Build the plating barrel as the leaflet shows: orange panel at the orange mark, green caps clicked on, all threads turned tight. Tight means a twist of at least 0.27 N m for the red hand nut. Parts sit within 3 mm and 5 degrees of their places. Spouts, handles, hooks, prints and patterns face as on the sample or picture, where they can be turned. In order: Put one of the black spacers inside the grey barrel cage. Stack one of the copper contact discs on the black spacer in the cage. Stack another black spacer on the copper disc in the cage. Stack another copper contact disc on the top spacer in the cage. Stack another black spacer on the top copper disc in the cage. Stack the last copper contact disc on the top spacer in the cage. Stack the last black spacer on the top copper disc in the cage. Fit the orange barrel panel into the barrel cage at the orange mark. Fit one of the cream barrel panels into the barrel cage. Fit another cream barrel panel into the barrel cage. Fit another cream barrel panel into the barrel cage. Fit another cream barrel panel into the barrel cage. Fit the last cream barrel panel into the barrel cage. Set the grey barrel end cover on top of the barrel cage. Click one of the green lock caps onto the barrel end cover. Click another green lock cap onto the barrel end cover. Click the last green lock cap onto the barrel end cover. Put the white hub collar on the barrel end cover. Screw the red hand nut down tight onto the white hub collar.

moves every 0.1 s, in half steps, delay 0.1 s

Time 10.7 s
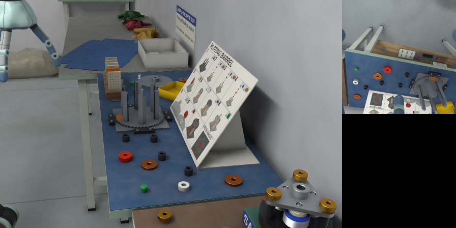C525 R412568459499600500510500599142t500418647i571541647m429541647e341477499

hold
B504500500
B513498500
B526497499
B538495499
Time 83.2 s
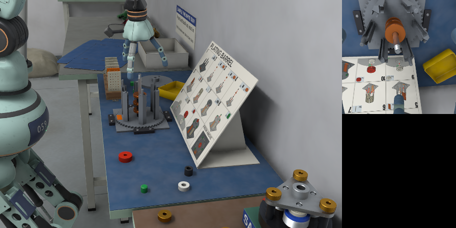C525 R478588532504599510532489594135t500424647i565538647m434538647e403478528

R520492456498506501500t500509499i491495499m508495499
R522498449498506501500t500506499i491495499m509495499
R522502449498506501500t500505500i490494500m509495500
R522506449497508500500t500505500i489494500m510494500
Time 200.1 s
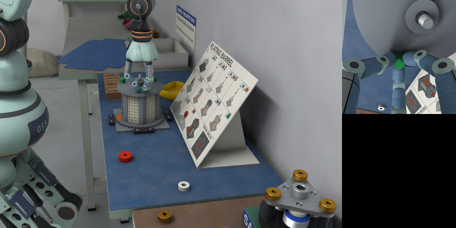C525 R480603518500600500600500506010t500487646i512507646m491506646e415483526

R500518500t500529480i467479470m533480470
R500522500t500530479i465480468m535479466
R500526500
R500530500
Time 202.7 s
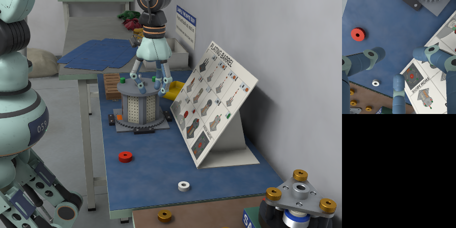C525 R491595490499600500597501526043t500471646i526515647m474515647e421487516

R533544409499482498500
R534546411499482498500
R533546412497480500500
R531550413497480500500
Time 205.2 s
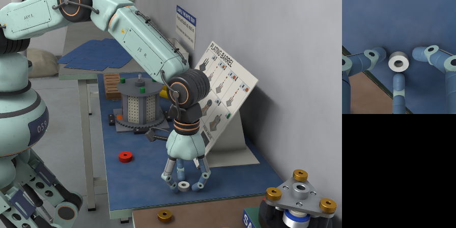C525 R511635438500600500578500563039t500473646i524514647m476514647e448533484

Rt500505500i496497500m505497500
Rt500505500i496497500m505497500
Rt500505500i495498500
Rt500505500i495498500m505497500
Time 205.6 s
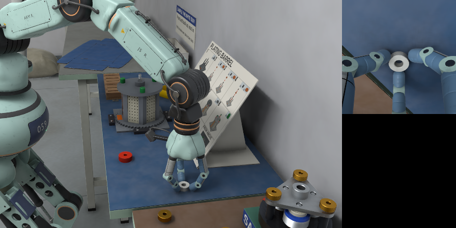C525 R511635438500600500578500563027t500479647i520511647m481511647e448533484

Rt500499500i495498500m500500499
Rt500503498i497498498m505497497
Rt500506497i493495496m509494495
Rt500509496i492495495m512493495
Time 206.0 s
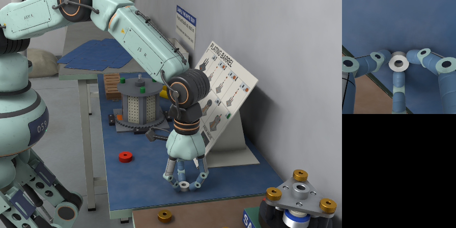C525 R511635438500600500578500563025t500480647i517510647m482510647e448533484

Rt500507498i493496497m509495497
R500492500
R498480501500498500500
R497460510500494500500
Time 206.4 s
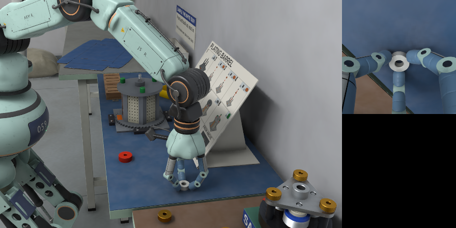C525 R511634438500600500578500563024t500481647i517510646m483510647e447533484

R494436522500488500500
R488420538500482500500
R479420557500478500500
R476428572501476502500
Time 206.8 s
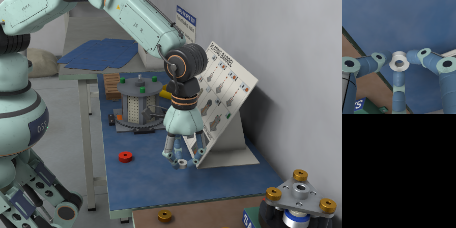C525 R508620444500600500571500571023t500481647i517510646m483510647e444522488

R473434582501474502500t500507497i491495496m510494495
R472442587501474502500t500508496i490494495m511493494
R468446589501474502500
R468452592501474502500
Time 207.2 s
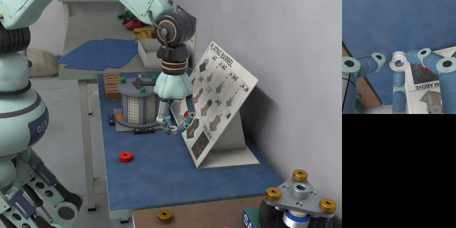C525 R502606462500600500556500583023t500481646i517510646m483510647e436504500

R468456595501474502500
R468460595501474502500
R469464597500474500500
R467466598500474500500
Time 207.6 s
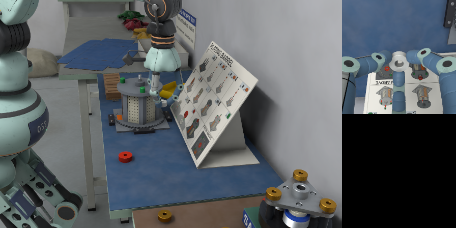C525 R495596482500600500538500592023t500481646i517510646m483510646e427492511

R466468599501476502500
R466472599501476502500
R467476601501474502500
R468482599501474502500
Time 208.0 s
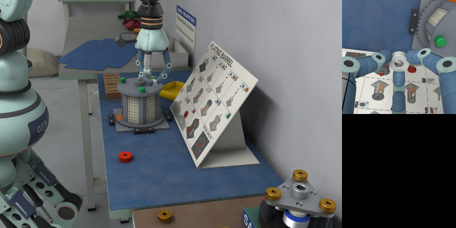C525 R487590504500600499520501598023t500481646i517510646m483510646e415483522

R467486601501474502500
R467494598503476500500
R468506592503478500500
R476518569501482502500
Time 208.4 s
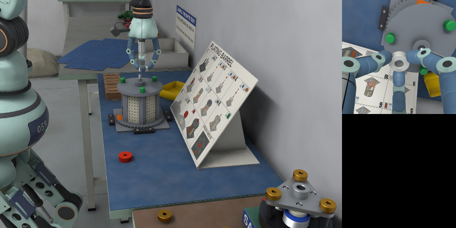C525 R480587526501600499501501600023t500481646i517510646m483510646e406479528

R487522539501488502500
R495518516503494500500
R501510504
hold
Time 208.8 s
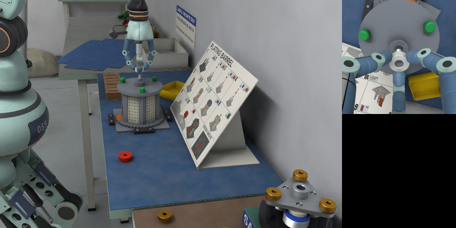C525 R477591533500600500493500600023t500481646i517510646m483510646e405479530

R500500500
hold
R500502500
R502508499
R503516498
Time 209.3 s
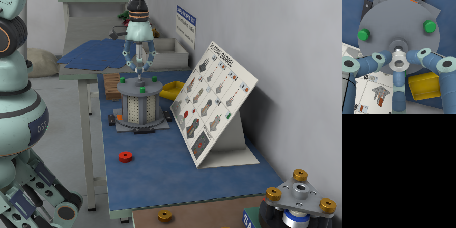C525 R477592533500600500493500600023t500481646i517510646m483510646e406479530

R502520499
R500522500
R499522498i491493495m511494495
R499520498
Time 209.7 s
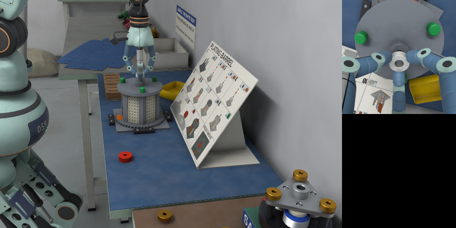C525 R477596533500600500493500600023t500481646i517510646m483510646e408480530

R500516500t500507497i492494496m509495496
R500512500t500506498i494496497m507496497
hold
hold
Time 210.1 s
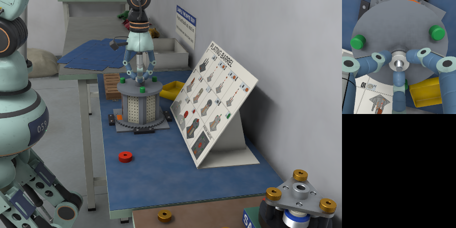C525 R477600533500600500493500600023t500481646i518509646m483510647e411481530

Ri493496497
hold
Rt500503499i496498499m504498499
R500498500t500499500i500499500m501500500
Rt500498500i502501500m498501500
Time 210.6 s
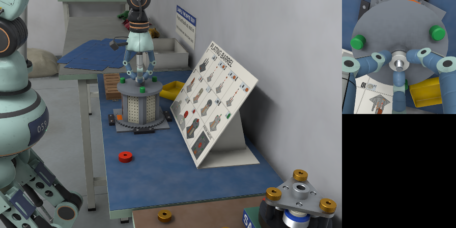C525 R477600533500600500493500600024t500480647i518509646m483510647e411481530

Rt500496500i504502500m496502500
R500494500t500490499i509506499m490505499
R500484500t500488500i510507500m489506500
R501466494500498500500
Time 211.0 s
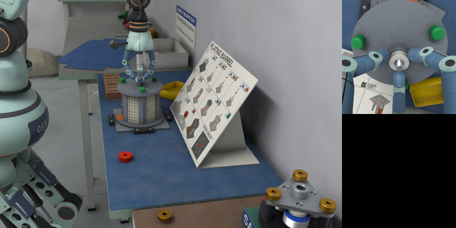C525 R477599533500600500493500600033t500475647i522511646m479512647e410480530

R499448481
R496450456500494500500
R492474424500488500500
R491498403498486501500
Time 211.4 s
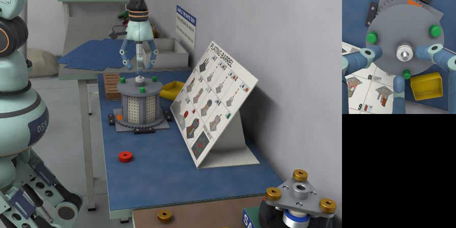C525 R477589526500600500489500599051t500466647i529517646m471517647e404478528

R491512398498486501500
R491522398498484501500
R490530401498484501500
R490538404498486501500
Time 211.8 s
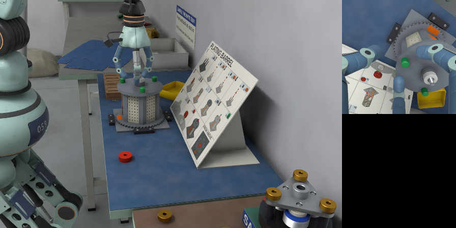C525 R475591507500600501479499598052t500466647i529517646m471517647e406479524

R491544405497486500500
R493552411497486500500
R492560417497484500500
R493570426499484498500
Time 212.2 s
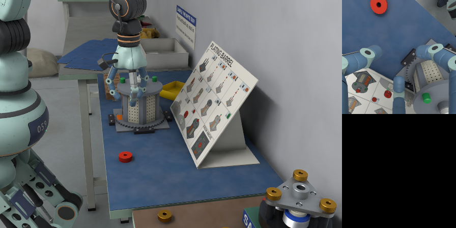C525 R473600486500600501469499595052t500466647i529517646m471517647e413483517

R495580435500486500500
R495584449498486501500
R497584465497486500500
R499570481497490500500
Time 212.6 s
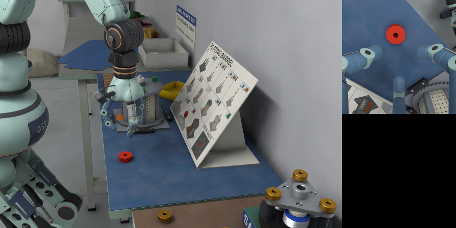C525 R472617472499600501458499591052t500466647i529517646m471517647e423491506

R498546494499494498500
R499524498
R500510500
R500502500
